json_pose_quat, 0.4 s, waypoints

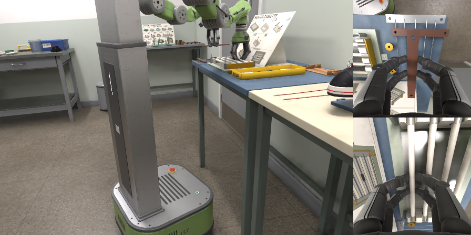R 565 30 857, 1 0 -100, -94 35 -1, 7, tips 18 -11 146, 18 12 146, -18 11 147, -18 -11 147. L 594 301 926, 1 0 -100, 36 93 0, 16, tips 18 16 146, 18 -16 146, -18 -16 146, -18 16 146. Base. Camera -446 -997 1055, 46 81 -35, 86 -51 -6
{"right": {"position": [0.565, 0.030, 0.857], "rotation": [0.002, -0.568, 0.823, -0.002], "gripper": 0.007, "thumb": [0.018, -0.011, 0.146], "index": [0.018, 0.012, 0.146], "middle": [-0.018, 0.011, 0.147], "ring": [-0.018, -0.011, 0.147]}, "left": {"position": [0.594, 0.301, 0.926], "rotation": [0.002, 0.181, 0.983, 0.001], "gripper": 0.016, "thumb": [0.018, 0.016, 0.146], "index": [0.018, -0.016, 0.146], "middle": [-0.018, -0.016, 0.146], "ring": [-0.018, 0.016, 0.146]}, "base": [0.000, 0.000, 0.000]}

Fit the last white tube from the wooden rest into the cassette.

{"right": {"position": [0.564, 0.029, 0.856], "gripper": 0.013, "thumb": [0.018, -0.015, 0.146], "index": [0.018, 0.015, 0.146], "middle": [-0.018, 0.015, 0.147], "ring": [-0.018, -0.015, 0.147]}, "left": {"gripper": 0.001, "thumb": [0.018, -0.001, 0.139], "index": [0.018, 0.007, 0.136], "middle": [-0.018, 0.009, 0.135], "ring": [-0.018, -0.009, 0.135]}}
